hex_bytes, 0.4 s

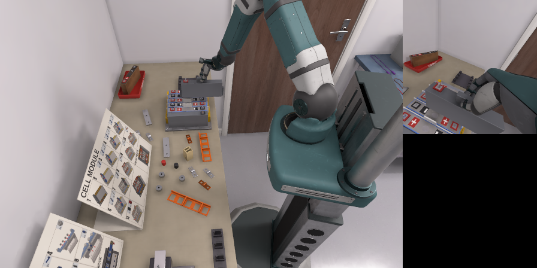R -4 703 1011, -41 91 -1, -2 0 100, 8, tips 15 35 124, 22 58 125, 5 59 123. Base. Camera 936, -1 74 67, 100 1 0

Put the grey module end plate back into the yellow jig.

953AD98927EC833834FFF800800800800800800800800800800800800
